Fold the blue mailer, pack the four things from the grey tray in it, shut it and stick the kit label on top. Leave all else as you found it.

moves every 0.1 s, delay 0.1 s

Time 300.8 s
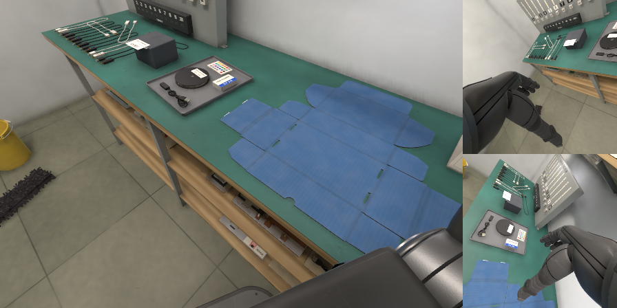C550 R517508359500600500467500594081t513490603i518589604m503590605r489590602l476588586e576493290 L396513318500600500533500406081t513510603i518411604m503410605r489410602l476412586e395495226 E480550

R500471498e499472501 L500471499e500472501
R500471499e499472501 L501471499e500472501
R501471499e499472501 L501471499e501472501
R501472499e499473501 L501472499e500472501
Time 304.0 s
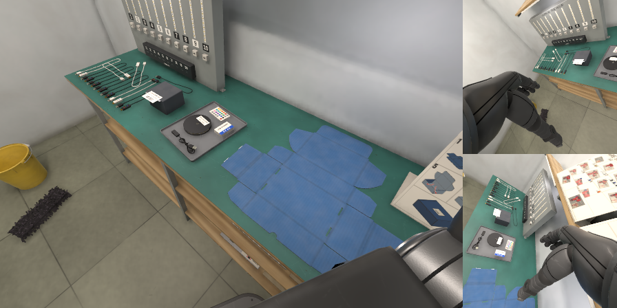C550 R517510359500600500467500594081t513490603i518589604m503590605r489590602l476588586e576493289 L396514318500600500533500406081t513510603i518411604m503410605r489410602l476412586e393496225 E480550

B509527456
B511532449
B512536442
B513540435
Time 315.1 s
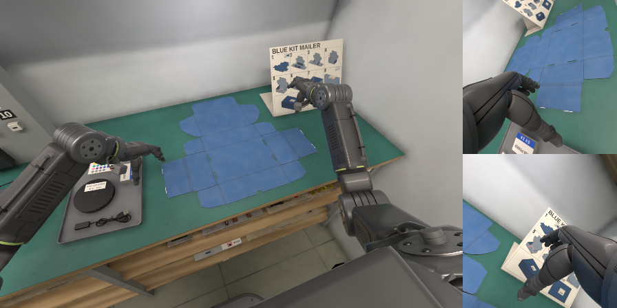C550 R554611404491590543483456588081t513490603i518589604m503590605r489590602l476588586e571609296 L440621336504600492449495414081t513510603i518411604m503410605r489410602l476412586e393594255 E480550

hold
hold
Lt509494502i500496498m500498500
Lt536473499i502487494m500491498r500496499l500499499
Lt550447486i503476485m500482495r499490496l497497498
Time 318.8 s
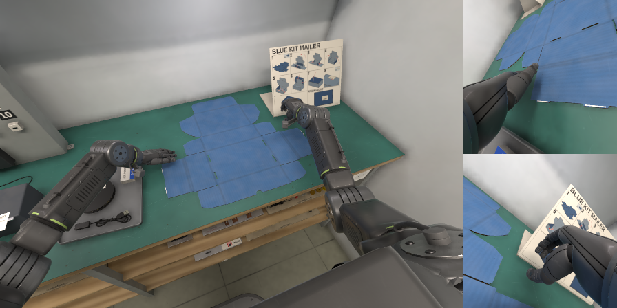C550 R552636413493590543485457589029t513518604i517561606m504560605r490560602l477561592e564610299 L436649353503600492449495414024t547413562i522382585m503371586r485378582l467396571e405597265 E480550

R498520505t500510498i500493499m500497499 L499506500
Rt499495501i500501500m500501500
R499503500i500502500
Rm500502501 L500499499
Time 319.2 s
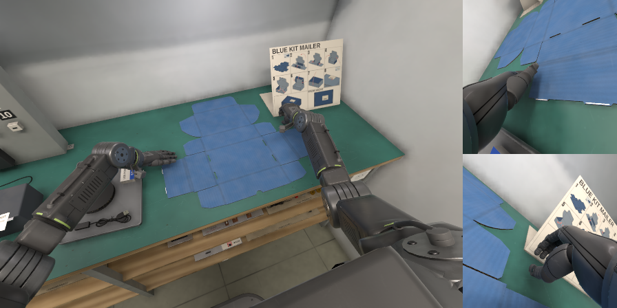C550 R552643415493590543485457589021t513524604i517557605m504558605r490560602l477561592e563608301 L436651353503600492449495414024t547413562i522382585m503371586r485378582l467396571e407598265 E480550

hold
hold
R500500499
R500501499
hold
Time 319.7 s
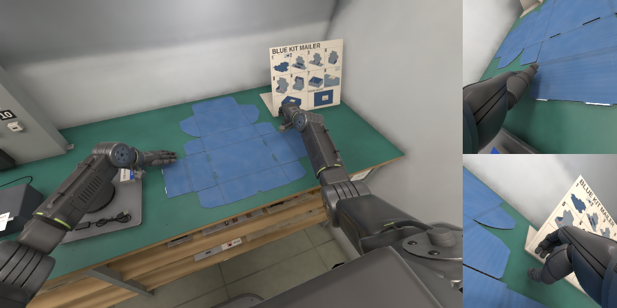C550 R551643415493590543485457589027t512520604i517559605m504559605r490560602l477561592e562608301 L436651353503600492449495414024t547413562i522382585m503371586r485378582l467396571e407598265 E480550

R499502498
R499502498
R499503498
R500503499
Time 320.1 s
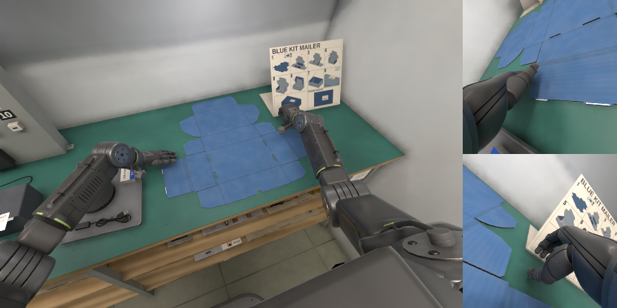C550 R551644415493590543485456589027t512520604i517559605m504559605r490560602l477561592e562608301 L436651353503600492449495414024t547413562i522382585m503371586r485378582l467396571e407598265 E480550

R500502499
R500502499
R499502498
R499502498
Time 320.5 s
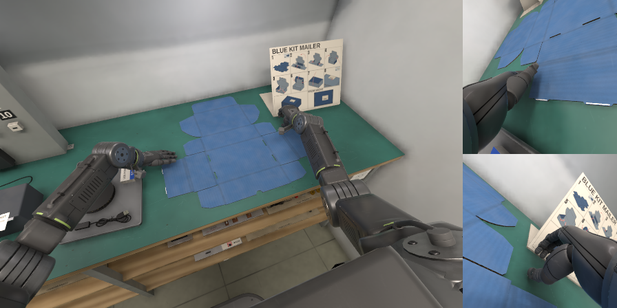C550 R552645415493590543485457589027t512520604i517559605m504559605r490560602l477561592e562608302 L436651353503600492449495414024t547413562i522382585m503371586r485378582l467396571e407598265 E480550

R499503498
R500504499
R500499499t501499501
Rt501498501
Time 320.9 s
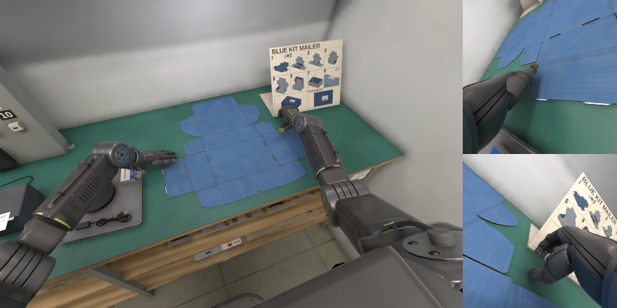C550 R552646415493590543485456589026t512521604i517559605m504559605r490560602l477561592e562608302 L436651353503600492449495414024t547413562i522382585m503371586r485378582l467396571e407598266 E480550

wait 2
Rt501498501
hold
R499499498 L500500498
R500499494t501497500 L502502495
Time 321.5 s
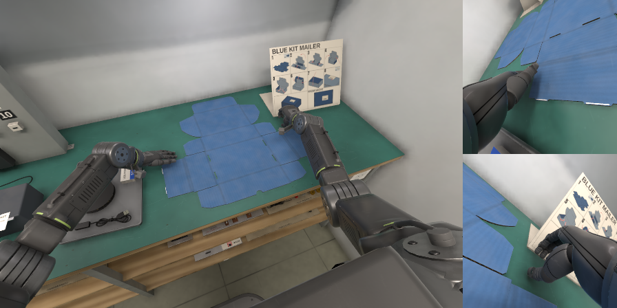C550 R552645415493590543485457589026t512521605i517559605m504559605r490560602l477561592e562608302 L436651353503600492449495414024t547413562i522382585m503371586r485378582l467396571e407598265 E480550

R501499489501500500500 L503503490
R504499483 L506502483
R507499478501499500500 L507501476m501501501
R509499473500497500500t500497500 L510500470i501498497m501501501
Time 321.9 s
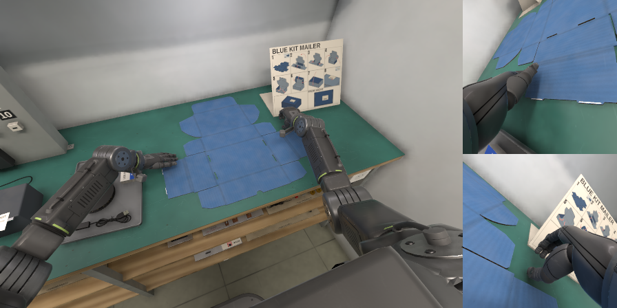C550 R552645412493590543485456589027t513520605i517559605m504559605r490560602l477561592e563610299 L437651350503600492450495414024t547413562i522382584m503370585r485378582l467396571e406599263 E480550

R510499470500495501500 L512501466i501498497
R511499469500493500500 L513500463499499499500i501497496
R511500468500493500500 L513500462m501500500
R511500468500493500500t499496501 L513500462499499500500
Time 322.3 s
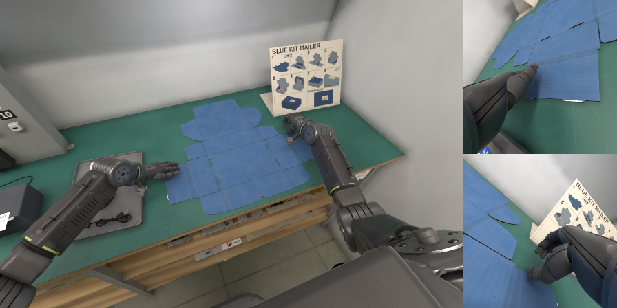C550 R555645403491590543480456588026t514520604i517559605m504559605r490560602l477561592e570614291 L441652340503600493450495413024t547413562i522381583m503370585r485378582l467396571e401602255 E480550

R511500467500493500500 L513500462499499500500
R511500468500492500500 L513500463i500499498m501502501
R511500468500492500500t499496501 L514500463
R510500468500492501500t498496500 L514500463500499500500i500498498
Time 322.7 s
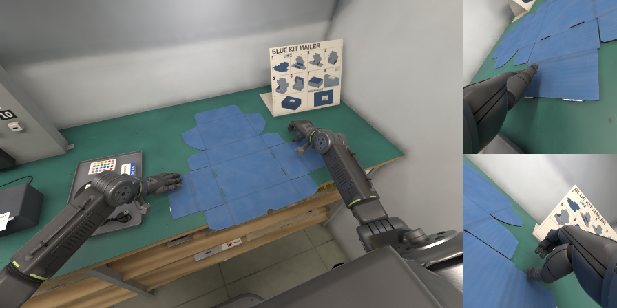C550 R559645393488590543474456586027t513520605i517559605m504559605r490560602l477561592e579614282 L445652328503600493451495413024t547413562i522381583m504370584r485378582l467396571e397604246 E480550

R511500468500493501500 L513500462m501502502
R511500468499493500500 L513500462499499500500i500501501m501503503
R511500468499493500500e523491477 L513500463i500498497
R510500471500493500500 L512500466499499499500i500498498m500502503
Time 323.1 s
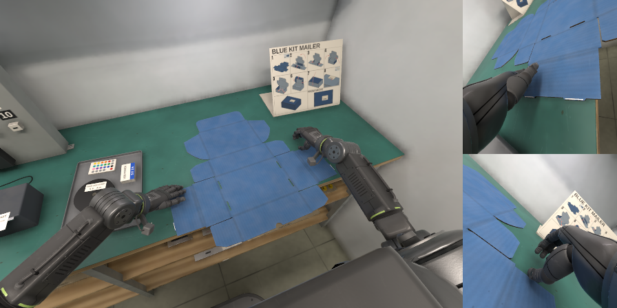C550 R562645383484590541467456583028t512519604i517559605m504559605r490560602l477561592e588612273 L449652316503600493452495412024t547413562i522381583m504372585r485378582l467396571e395606238 E480550

R507496474500494500500t501503500i500497500m500495500r500495500l500496500 L509497473i500499498
R501486479500495500500t501504500i500496500l500495500 L504491488m500501502
R492480478499494500500t501504500m500494499r500495500l500495500 L498487505501501499500i500501501m501502502
R483484466498491500500t500504500i500496500m500497500r500497500l500496500 L494488523505503498500m501500500
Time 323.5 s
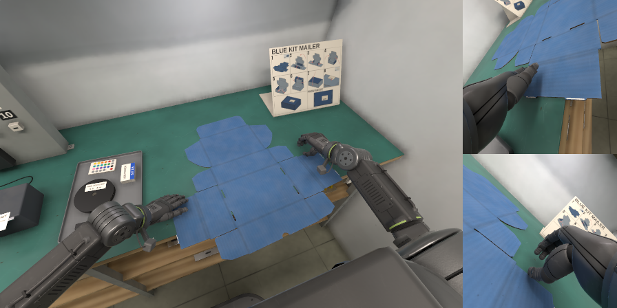C550 R563643375482590540462456581021t512522604i517556605m504555605r490555602l477557592e594609267 L452650309504600493453495412024t547413562i522380581m504373587r485378582l467396571e393607232 E480550

R475494452496487500500t500504500i500496500m500497500r500497500l500496500 L492494533509505497500m500499499
R472500443496485500500t500504500i500496500 L491502537513506496500
R470503439496484500500t500504500i500496500m500497500r500497500l500497500 L491507538515507495500m499499499
R469504438496484500500i500499500m500499500 L492511538516508494500
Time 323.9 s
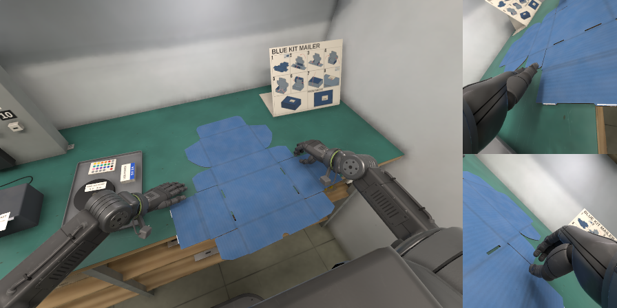C550 R556641360477591534451459577013t513527604i517552605m504552605r490552602l477553592e599607258 L450649319507600502448505415024t547413562i522380581m504372586r485378582l467396571e393606236 E480550

R468504437495484501500t501513496i500494498m500496498r500497500l500497500 L492512539516508494500
R468504437495484501500t500502500i500497500m500497500l500498500 L492513539516508494500
R469504437495484501500t501507498i500496499m500498499r500495500l500496500 L492512539517507494500
R469504437495484500500t500495502i500503501m500501501r500499500l500499500 L492512537516507494500
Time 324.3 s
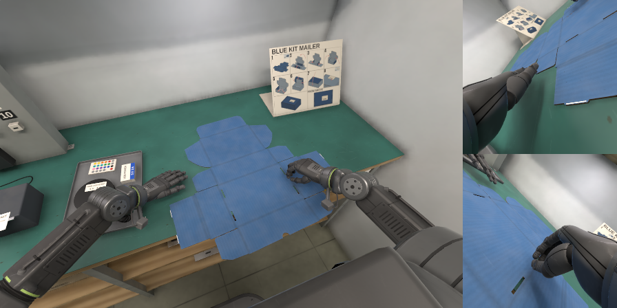C550 R546642340472593526438462569001t513534603i517547605m504548605r490549602l477550592e603603248 L448653333515597517441523422024t547413562i522380581m503372586r485378582l467396571e395606241 E480550

R471504441496485500500t500500502i500497501m500496501r500495500l500495500 L492511534515506495500
R475503450496487500500t499500502i500498501m500497501r500495500l500495500e503492481 L493509528512504496500
R481502463497490501500t500504500i500495500m500495500 L495506521509503498500
R489501477t500508497i500495498m500497498
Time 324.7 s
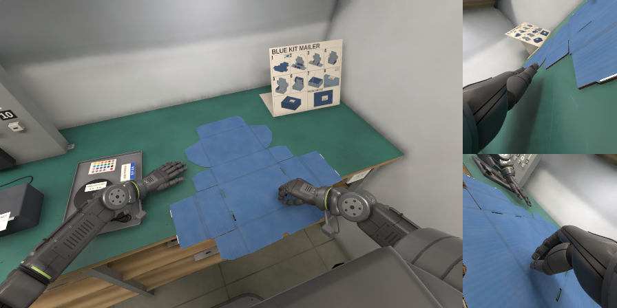C550 R536644322469594517428465560000t513533605i517546606m504545606r490543603l476545592e605599240 L446656344523593530438538431024t547413562i522380581m503372586r485378582l467396571e399606247 E480550

Rt502520491i500489495m500494497 L499502504503501500500
Rt504528485i499484493m500492496 L500500501e499499502
R499500498t503518492i499490496m500495498
Rt502506498i499494498m500499500
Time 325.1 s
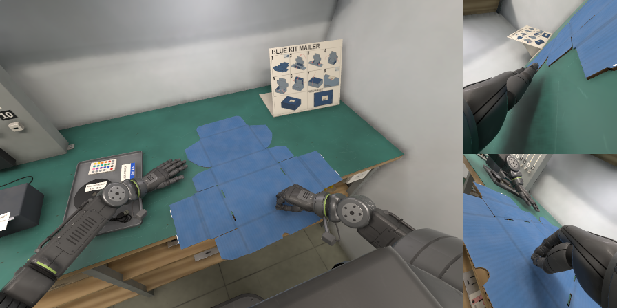C550 R534644318468593515426465558000t512541602i518544605m503542604r490542602l477543592e605598237 L446657346524591533437540433024t547413562i522380581m503372586r485378582l467396571e402607248 E480550

Rt501497500i500498499m501500500
hold
hold
R501505500500499500500i500498500
